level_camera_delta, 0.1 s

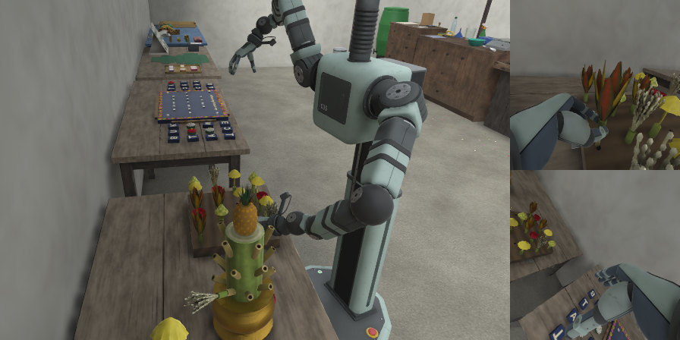R -38 355 1527, 0 100 0, -90 0 -43, 81, tips 13 -10 103, 18 89 104, 3 90 105, -11 90 102. L -3 712 954, -27 56 78, 95 0 32, 1, tips 13 -30 104, 13 -51 105, 6 -37 57, -8 -34 51. Base. Camera 1513, 1 47 88, 100 -3 0

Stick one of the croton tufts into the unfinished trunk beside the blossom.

R500499500500500500500 L515480467506490504499t501492497i501508498m500500498r500500498 B500500500
